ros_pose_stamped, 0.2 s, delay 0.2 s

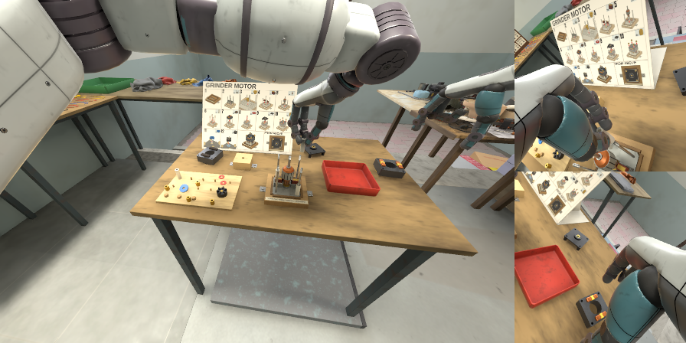R 725 -450 219, 0 1 -100, 87 49 0, 63, tips 21 1 153, 21 114 155, 9 55 93. L 724 -98 191, 3 3 -100, -75 -66 -4, 1, tips 21 -47 153, 34 -68 155, 9 -68 154. Base. Head 4 38. Camera 265 6 419, 79 6 -61, 7 -100 0
right_pose: {position: {x: 0.7250, y: -0.4503, z: 0.2194}, orientation: {x: -0.507, y: -0.862, z: -0.003, w: 0.001}}
right_gripper: {position: 0.0632}
right_thumb: {thumb_x: 0.0211, thumb_y: 0.0009, thumb_z: 0.1532}
right_index: {index_x: 0.0210, index_y: 0.1144, index_z: 0.1546}
right_middle: {middle_x: 0.0085, middle_y: 0.0547, middle_z: 0.0927}
left_pose: {position: {x: 0.7236, y: -0.0984, z: 0.1910}, orientation: {x: -0.912, y: 0.410, z: -0.008, w: 0.019}}
left_gripper: {position: 0.0010}
left_thumb: {thumb_x: 0.0214, thumb_y: -0.0466, thumb_z: 0.1526}
left_index: {index_x: 0.0338, index_y: -0.0683, index_z: 0.1546}
left_middle: {middle_x: 0.0087, middle_y: -0.0677, middle_z: 0.1542}
base: {forward: 0.0000, left: 0.0000, turn_left: 0.000}
head: {pan: 0.075, tilt: 0.661}

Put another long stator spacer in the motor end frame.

right_pose: {position: {x: 0.7247, y: -0.4502, z: 0.2197}, orientation: {x: -0.507, y: -0.862, z: -0.003, w: 0.001}}
right_gripper: {position: 0.0628}
right_thumb: {thumb_x: 0.0211, thumb_y: 0.0012, thumb_z: 0.1532}
right_index: {index_x: 0.0211, index_y: 0.1142, index_z: 0.1546}
right_middle: {middle_x: 0.0086, middle_y: 0.0543, middle_z: 0.0922}
left_pose: {position: {x: 0.7228, y: -0.0976, z: 0.1842}, orientation: {x: -0.912, y: 0.411, z: -0.010, w: 0.018}}
left_gripper: {position: 0.0000}
left_thumb: {thumb_x: 0.0216, thumb_y: -0.0514, thumb_z: 0.1511}
left_index: {index_x: 0.0328, index_y: -0.0662, index_z: 0.1536}
left_middle: {middle_x: 0.0087, middle_y: -0.0654, middle_z: 0.1533}
